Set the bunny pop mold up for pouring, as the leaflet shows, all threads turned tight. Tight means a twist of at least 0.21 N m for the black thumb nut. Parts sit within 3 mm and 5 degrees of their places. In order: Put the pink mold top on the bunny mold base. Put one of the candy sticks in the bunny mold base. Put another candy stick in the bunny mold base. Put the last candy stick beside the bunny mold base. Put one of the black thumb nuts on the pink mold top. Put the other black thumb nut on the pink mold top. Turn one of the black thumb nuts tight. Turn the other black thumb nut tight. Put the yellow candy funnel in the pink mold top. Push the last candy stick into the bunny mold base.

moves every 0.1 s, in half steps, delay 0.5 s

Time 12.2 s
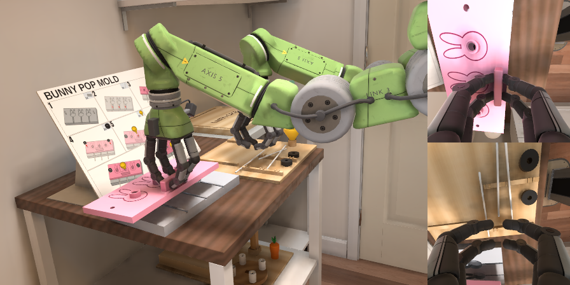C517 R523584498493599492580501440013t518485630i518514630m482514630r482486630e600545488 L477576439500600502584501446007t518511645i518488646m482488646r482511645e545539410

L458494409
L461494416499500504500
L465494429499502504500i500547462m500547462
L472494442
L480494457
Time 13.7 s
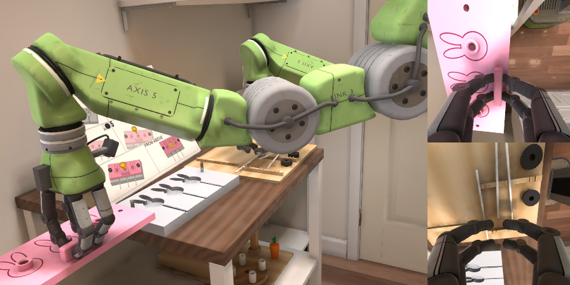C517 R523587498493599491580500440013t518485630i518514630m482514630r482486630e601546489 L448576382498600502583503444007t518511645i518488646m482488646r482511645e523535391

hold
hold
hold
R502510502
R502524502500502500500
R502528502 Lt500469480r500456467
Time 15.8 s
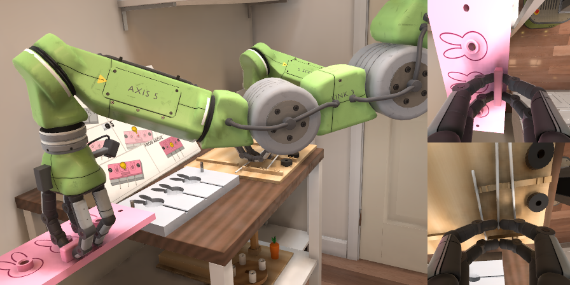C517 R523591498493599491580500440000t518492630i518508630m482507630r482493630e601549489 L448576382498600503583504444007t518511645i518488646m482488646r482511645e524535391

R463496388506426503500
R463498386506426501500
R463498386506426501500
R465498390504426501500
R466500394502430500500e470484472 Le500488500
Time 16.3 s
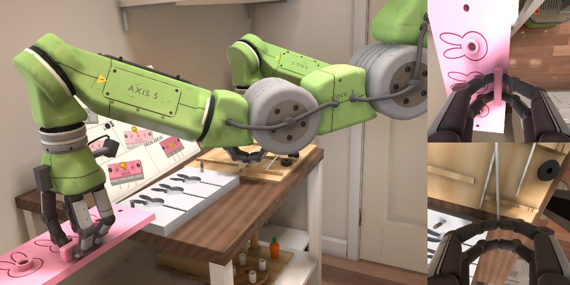C517 R516586478495600494598503482000t518492630i518508630m482506629r482494629e595544483 L448576382497600503583504444007t518511645i518488646m482488646r482511645e524535391

R468504407502438500500 Li500548461m500548461r500456468
R473508420502446500500
R479510435502456500500
R484514451500466500500
R490516470500480502500
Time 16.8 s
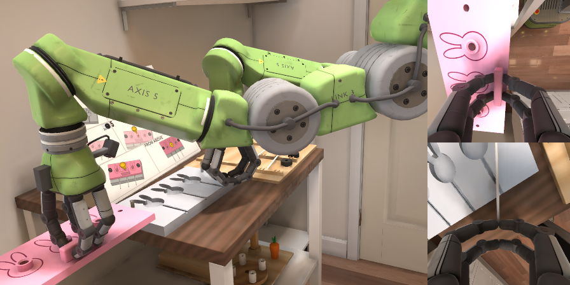C517 R505586447499600498587502550000t518492630i518508630m482506629r482494629e581536471 L448576382497600503583504444007t518511645i518488646m482488646r482511645e524535391

R498518488500490502500
R503516496
R502510500
R502504502
R504502503
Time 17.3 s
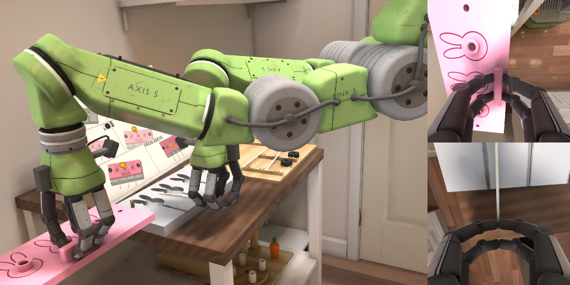C517 R498589428501600501558499582000t518492630i518508630m482506629r482494629e570529459 L448577382497600503583504444007t518511645i518488646m482488646r482511645e524534391

hold
hold
hold
R502502500498500502500
R502506498
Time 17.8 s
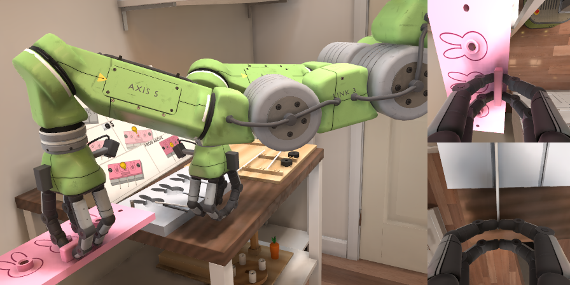C517 R497592427500600501556499583000t518492630i518508630m482506629r482494629e569530457 L448576382497600503583504444007t518511645i518488646m482488646r482511645e524534391

R502508498
R502508500
R504508501
R504506501t500502499i500496499m500497499r500503499
Rt500501500i500499500m500499500r500501500
Rt500499500i500501500m500501500r500499500
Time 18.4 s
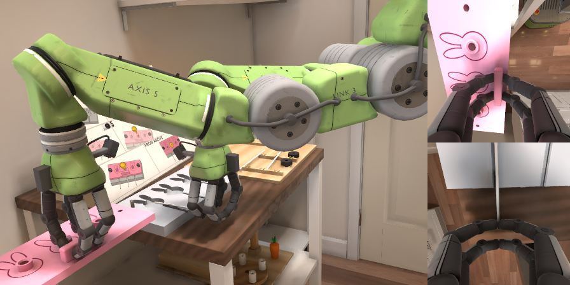C517 R497594427500600500556501583000t518492630i518508630m482506629r482494629e569531458 L448576382497600503583504444007t518511645i518488646m482488646r482511645e524534391

Rt500499500m500501500r500499500
Rt500498499i500502499m500502499r500498499
Rt500497500i500503500m500503500r500497500
Rt500495500i500505500m500506500r500494500
hold
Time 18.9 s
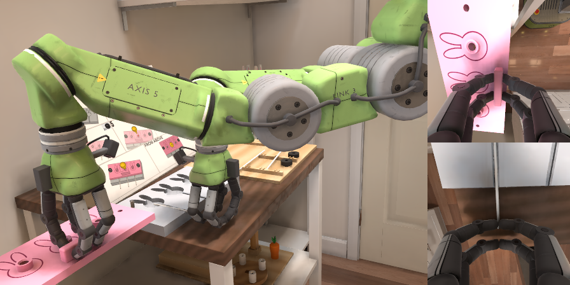C517 R497596427499600500556500583000t518492630i518508631m482506630r482494630e569531458 L448576382498600503583504444007t518511645i518488646m482488646r482511645e524534391

Rm500504501r500496501
hold
hold
Rm500501500r500499500
hold
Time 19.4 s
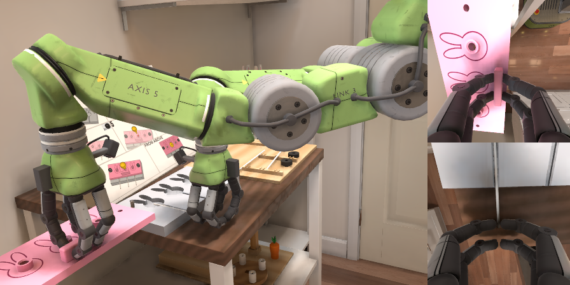C517 R497596427499600500556501583007t518488630i518511630m482510630r482490630e569531458 L448576382498600503583504444007t518511645i518488646m482488646r482511645e524534391

hold
R504494503
R505482507500502500500
R508470515500508500500
R517472539500522500500 Lt500470480m500548460r500456469
R523476566502538498500
R530484593502552498500
R534490608502560498500
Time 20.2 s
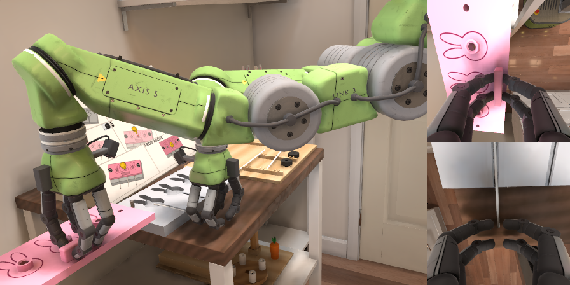C517 R497595427499600500556501583012t518486630i518514630m482514630r482486630e569531458 L448576382498600503583504444007t518511645i518488646m482488646r482511645e524534391

R539496616505566497500
R538498620505570497500
R538500622504570499500
R538502622506570499500
R538502620506568499500
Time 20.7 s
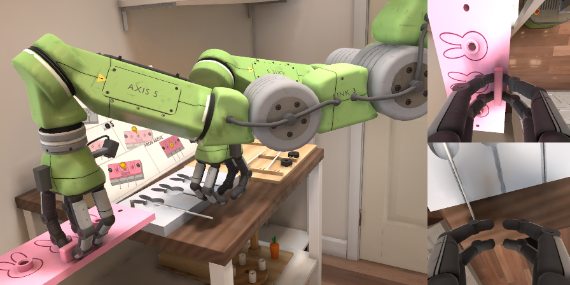C517 R501589441500600500576500565012t518486630i518514630m482514630r482486630e575535465 L448576382498600503583504444007t518511645i518488646m482488646r482511646e524534391

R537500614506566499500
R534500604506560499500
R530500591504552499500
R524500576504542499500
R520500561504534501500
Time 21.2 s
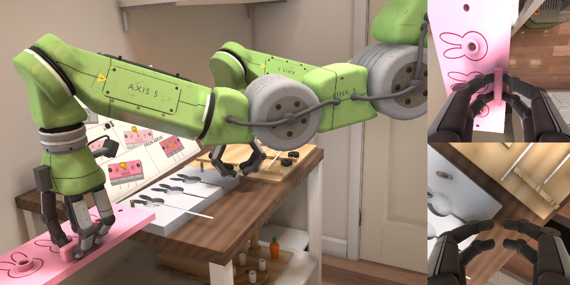C517 R511589473501600503600499506012t518486630i518514630m482514630r482486630e586541479 L448576382498600503583504444007t518511645i518488646m482488646r482511646e524534391

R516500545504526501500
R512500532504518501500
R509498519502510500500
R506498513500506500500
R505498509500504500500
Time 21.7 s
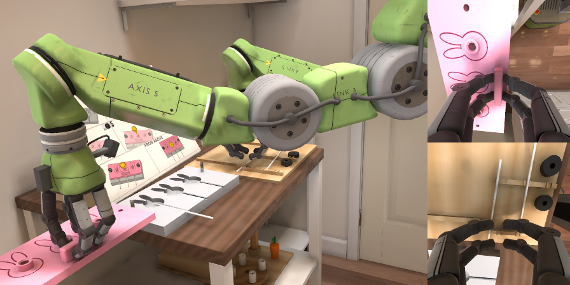C517 R519589499504600505590499455012t518486630i518514630m482514630r482486630e592544487 L448576382498600503583504444007t518511645i518488646m482488646r482511646e524534391

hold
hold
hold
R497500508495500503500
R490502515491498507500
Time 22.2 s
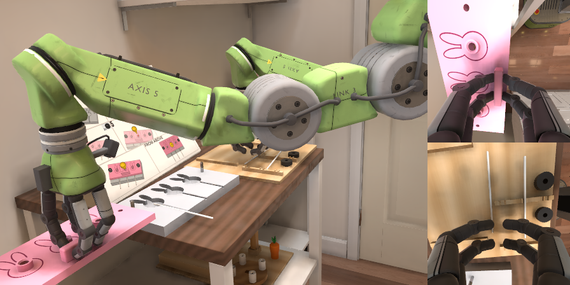C517 R522589507504600506581500442012t518486630i518514630m482514630r482486630e593545489 L448576382497600503583504444007t518511645i518488646m482488646r482511646e524534391

R492504515493498507500
R497504510495498505500
R499502504
R502500500
hold
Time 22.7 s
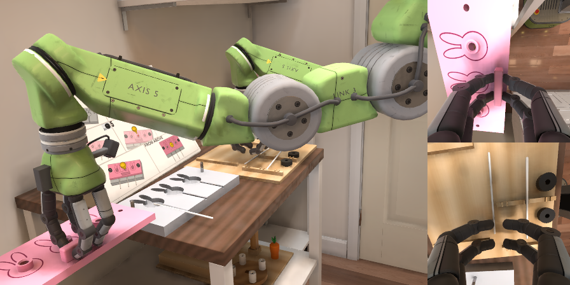C517 R521589508503600505581500441012t518486630i518514630m482514630r482486630e593545490 L448576382497600503583504444007t518511645i518488646m482488646r482511646e524534391

R504500501
hold
Lt500470481i500548460r500457470
R504500501
R504512501498498500500
R506524501
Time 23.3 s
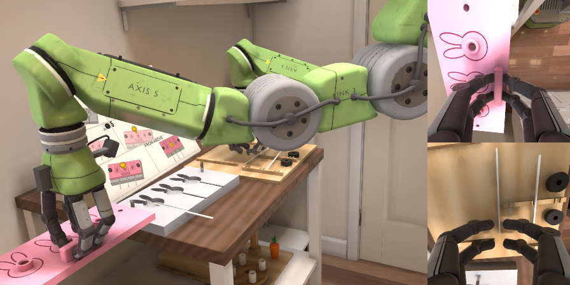C517 R519590510500600501582501442012t518486630i518514630m482514630r482486630e592546492 L448576382497600503583504444007t518511645i518488646m482488646r482511646e524534391

R506526503
R504526503t500503500i500497500m500497500r500503500
R502518500t500505500i500495500m500495500r500505500
R502510500t500505500
Rt500504500i500495500m500495500r500505500
Rt500503500i500495500m500495500r500505500
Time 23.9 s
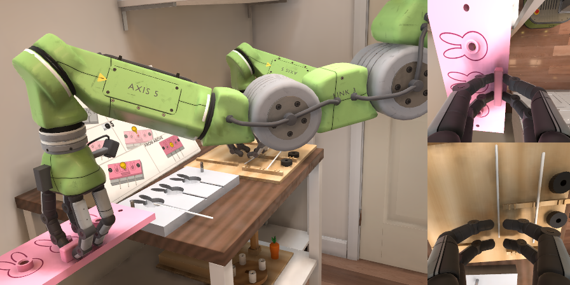C517 R520593510500600500582500443012t518486630i518514630m482514630r482486630e593547492 L448576382497600503583504444007t518511645i518488646m482488646r482511646e524534391

Rt500503500i500495500m500495500r500505500
Rt500504500i500496500m500496500r500504500
R504500501t500499500i500499500m500499500r500501500
R504486501t500501498i500496497m500496497r500504497
R503470496500496500500t500502497i500495496m500495496r500505496
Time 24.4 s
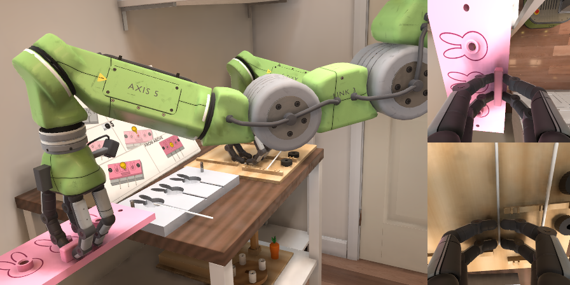C517 R520597510500600500582500443003t518491630i518510630m482510630r482490630e593549492 L448576382497600503583504444007t518511645i518488646m482488646r482511646e524534391

R497454479500484500500i500494496m500494496r500506496
R492448456500470500500t500503498r500507496
R483456431500452500500t500504498i500493496m500493496
R476470410500436500500i500492495m500492495r500508495
R471482399498428500500
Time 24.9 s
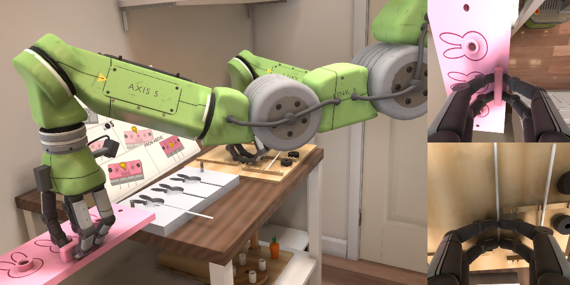C517 R520596510500600500582500443000t518492630i518507631m482507631r482493631e593549492 L448577382498600503583504444007t518511645i518488646m482488646r482511646e524534391

R470490395498424500500
R470494395500424502500
R472498395500426502500
R474500397498426502500
R475502404498430502500
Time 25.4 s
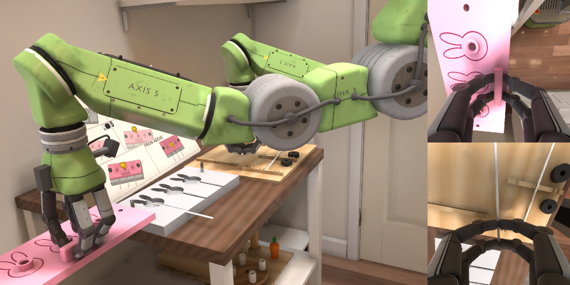C517 R516586498500600500595500469000t518492630i518507630m482507631r482493631e590542487 L448576382497600503583504444007t518511645i518488646m482488646r482511646e524534391

R478506412498438502500
R480512425498446502500
R484520441498458502500
R488524458500468502500
R495524475500480502500
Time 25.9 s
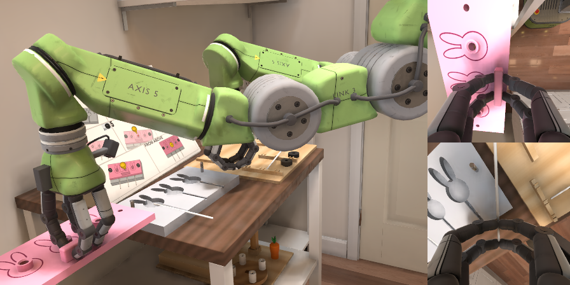C517 R506585467501600500589499546000t518492630i518507630m482507630r482493630e581537477 L448576382497600503583504444007t518511645i518488646m482488646r482511646e524534391

R501522490498492502500
R502516500
R502510502
hold
R504502501
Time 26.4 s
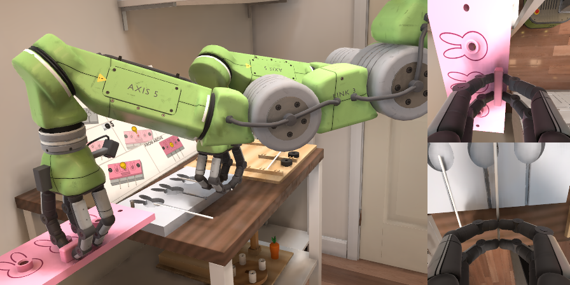C517 R501588448501600500560499580000t518492630i518507630m482507630r482493630e575534468 L448576382497600503583504444007t518511645i518488646m482488646r482511646e524534391

hold
hold
hold
R502498502
R501500504502502500500
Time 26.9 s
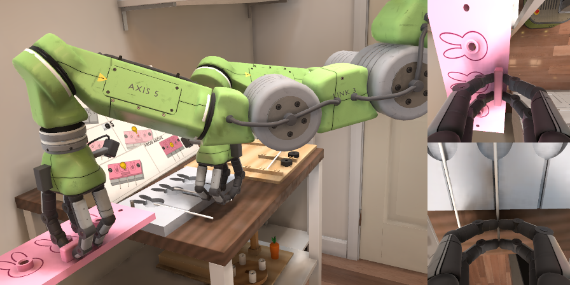C517 R500593446500600500555500583000t518492630i518507630m482507630r482493630e574535467 L448576382497600503583504444007t518511645i518488646m482488646r482511646e524534391

R502502502 Li500548459m500548459
R504506501
hold
R504502501t500503498i500494497m500494497r500506497
Rt500501499i500498499m500498499r500502499
R504500503t500499500i500501500m500501500r500499500
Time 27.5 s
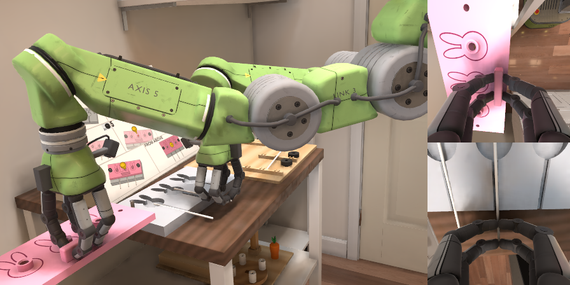C517 R500594446500600500556500583000t518492630i518507630m482507630r482493630e574535467 L448576382497600503583504444007t518511645i518488646m482488646r482511646e524534391

Rt500498500i500502500
Rt500498500i500503500m500502500r500498500
Rt500496500i500505500m500505500r500496500
Rt500495500i500506500m500506500r500494500
hold
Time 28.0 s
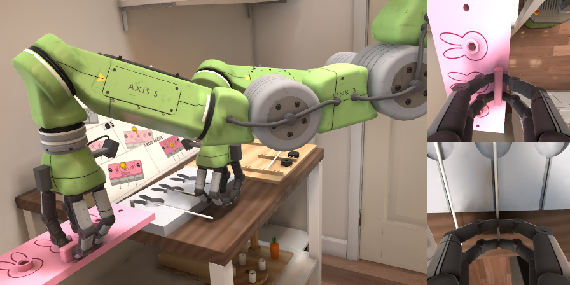C517 R500595446500600501556499583000t518492630i518507630m482507631r482493631e574536467 L448576382497600503583504444007t518511645i518488646m482488646r482511646e524534391

Rm500503500
hold
Rt500500501
hold
hold
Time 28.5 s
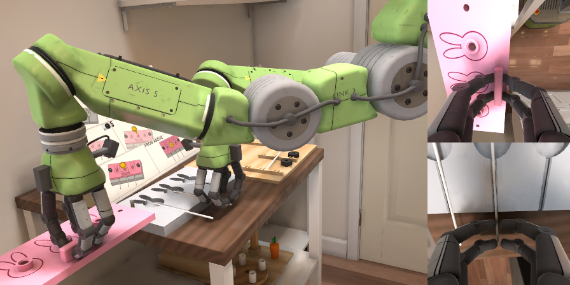C517 R500595446500600501556499583007t518488630i518511630m482511631r482489631e574536467 L448576382498600503583504444007t518511645i518488646m482488646r482511646e524534391

hold
R504496501
R506482503500502502500
R509468509500506500500
R518464529500516500500
R533470551502526500500
R548476575502538498500
R558484593505548497500
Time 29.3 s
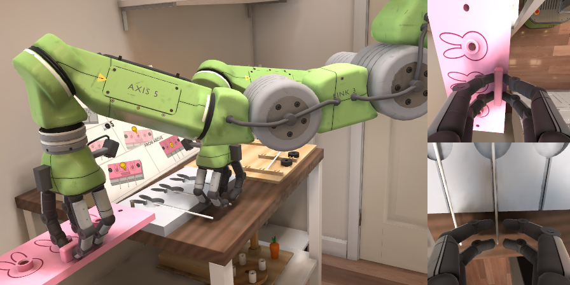C517 R500595446500600501556499583012t518486631i518514630m482514631r482486631e574536467 L448576382498600503583504444007t518511645i518488646m482488646r482511646e524534391

R563492601505554497500
R564496606506556499500
R564498606506556499500
R564500606506558499500
R564502606506558499500
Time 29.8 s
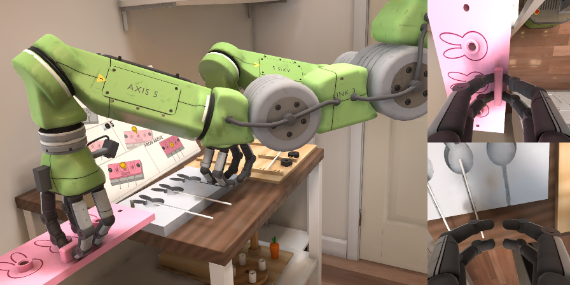C517 R506587457500600501571499570012t518486631i518514630m482514631r482486631e581537473 L448577382498600503583504444007t518511645i518488646m482488646r482511646e524534391

R566500606506556499500
R565500604508554499500 Lm500548458r500457471
R561502597508552499500
R555500586506546499500
R548500577506540501500
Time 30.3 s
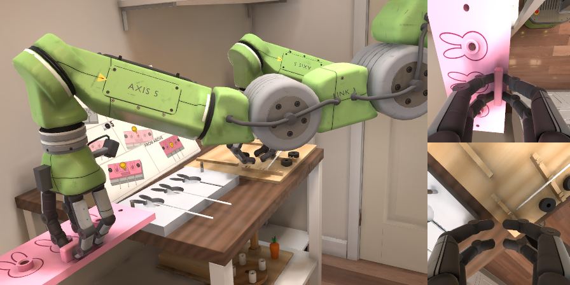C517 R523586485501600505597497525012t518486631i518514630m482514631r482486631e597542483 L448576382498600503583504444007t518511645i518488646m482488646r482511646e524534391

R538500564506532501500
R531500551506526501500
R525500536504520501500
R519500525502514500500
R512500518502508500500
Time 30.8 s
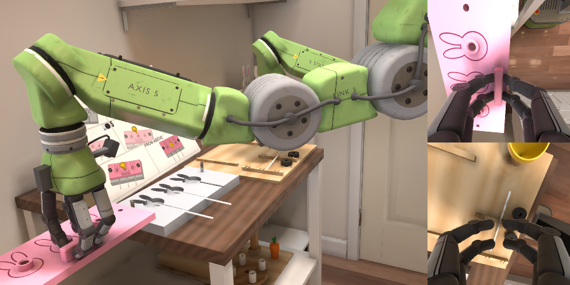C517 R539586511504600508597498476012t518486631i518514630m482514631r482486631e609544488 L448576382498600503583504444007t518511645i518488646m482488646r482511646e524534391

R509500511502504500500
hold
R506500503500502500500
hold
hold
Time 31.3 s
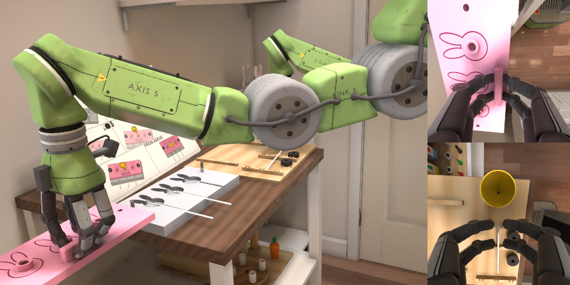C517 R546586524505599510589500454012t518486631i518514630m482514631r482486631e612545489 L448576382498600503583504444007t518511645i518488646m482488646r482511646e524534391

hold
R502512502500502498500
R502524502
R502528502
R504526501t500503500i500497500m500497500r500503500
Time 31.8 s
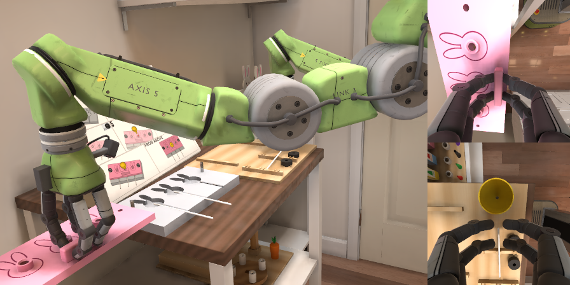C517 R547586525505599511588500452012t518486631i518514630m482514631r482486631e612546489 L448576382498600503583504444007t518511645i518488646m482488646r482511646e524534391

R504518501t500505500i500495500m500495500r500505500
R504510501t500505500m500495500r500505500
Rt500504500i500495500m500495500r500505500
Rt500504500i500495500m500495500r500505500
R502500500502500500500t500504500i500495500m500495500r500505500
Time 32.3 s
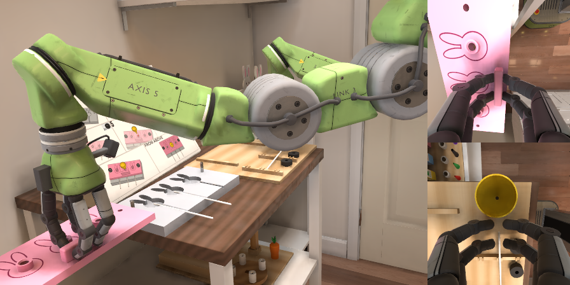C517 R547591526507599511587499451012t518486631i518514630m482514631r482486631e612548490 L448576382498600503583504444007t518511645i518488646m482488646r482511646e524534391

Rt500499499i500499500m500499499r500501499
Rt500501498i500497498m500496497r500504497
R504496501t500500498i500498498r500503497
R502484498500502502500t500503498i500496497m500494496r500506496
R499472492500506502500t500501499i500499499m500497498r500503498
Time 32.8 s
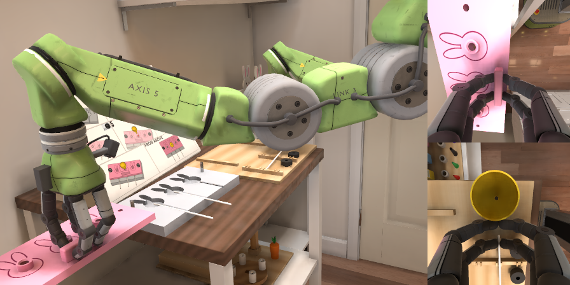C517 R547593526507599511587500451000t518493631i518507631m482508631r482492631e613549489 L448576382497600503583504444007t518511645i518488646m482488646r482511646e524534391

R488474468500522502500
R476482442499540506500
R464488420499556508500i500498499e483492490
R459494404497564510500m500496498
R454496395497570510500t500503499i500496498m500493496r500505498
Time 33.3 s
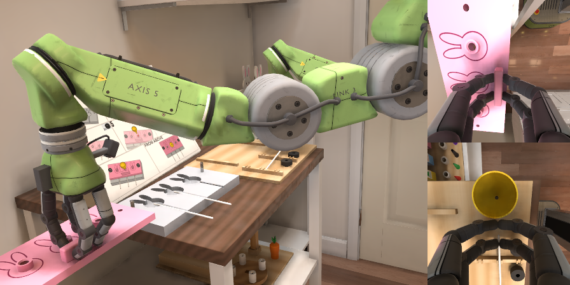C517 R547592525506599512587500451000t518493630i518506630m482508631r482492631e613549489 L448576382498600503583504444007t518511645i518488646m482488646r482511646e524534391

R454498393497574510500m500494497
R452498393495576507500
R454498393495576507500r500505497
R456498397495572507500
R457498403495568507500
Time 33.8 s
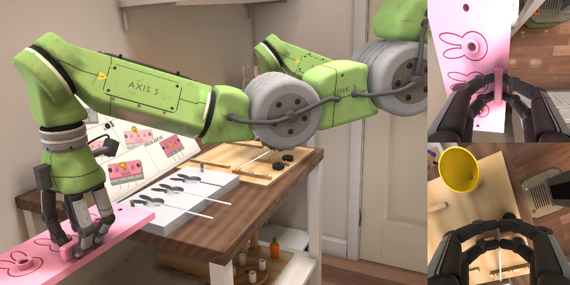C517 R538588505504600509555505417000t518492630i518506630m482508631r482493630e609547487 L448576382497600503583504444007t518511645i518488646m482488646r482511646e524533391

R462500412495562505500
R468502423495554505500t500501499i500499499m500497498r500503498
R474502438495544503500
R480504453495534503500
R488508470495522503500t500501500
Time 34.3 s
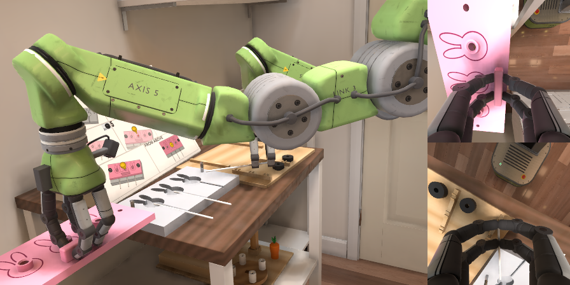C517 R524588476502600504488504401000t518493630i518506629m482507631r482493631e597551481 L448576382497600503583504444007t518511645i518488646m482488646r482511646e524533391

R496510483498514502500
R501510494
R502508500
R502504502
hold
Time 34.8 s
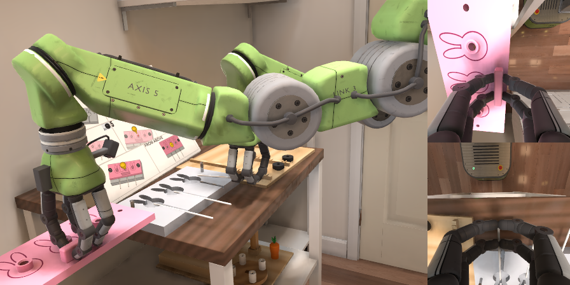C517 R516589458500600501448501415000t518493630i518506629m482507631r482493631e587553474 L448577382497600503583504444007t518511645i518488646m482488646r482511646e524533391

R504500503
hold
hold
R504498501
hold
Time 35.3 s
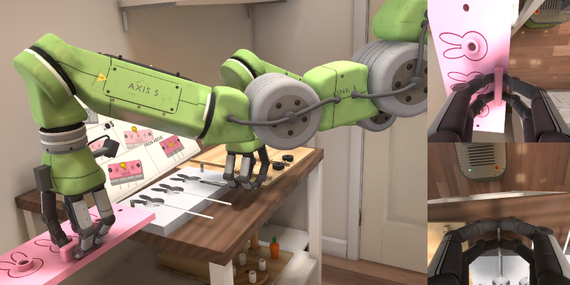C517 R515592456500600500444500417000t518493630i518506629m482507631r482493631e586555473 L448576382497600503583504444007t518511645i518488646m482488646r482511646e524533391

R502504498
R503510496500502502500
R502510498
R502508500
hold
R504502501 L504494503
Rt500499500i500501500m500499499r500501499 L505482505
Rt500495500i500505501m500504500r500496500 L509472511
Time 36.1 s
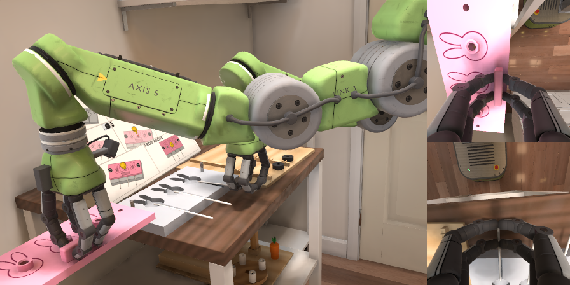C517 R515593456500600500444500417000t518493630i518506629m482507631r482493631e586556473 L448576382497600503583504444007t518511645i518488646m482488646r482511646e524533391

Rt500493500i500507501m500507500r500493500 L518474533
Ri500507501 L529482556
L536488576
R504494503 L542490589502500502500
R502480502 L546494595
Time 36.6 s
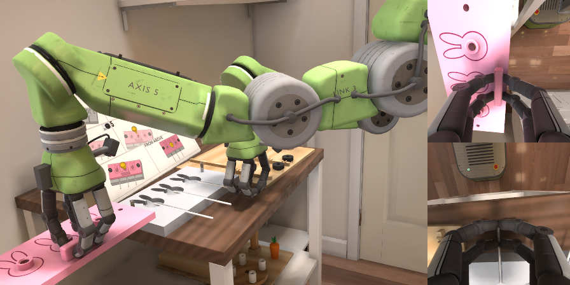C517 R515595456499600500444500417000t518493630i518507630m482507630r482492630e587556473 L448575383498600503583504444007t518511645i518488646m482488646r482511646e524533391

R502464502 L547496597
R503446506500496500500 L547496599502500502500
R506430515502488502500 L547496597
R509420536505476505500 L547496597
R512418558509462507500 L547498597
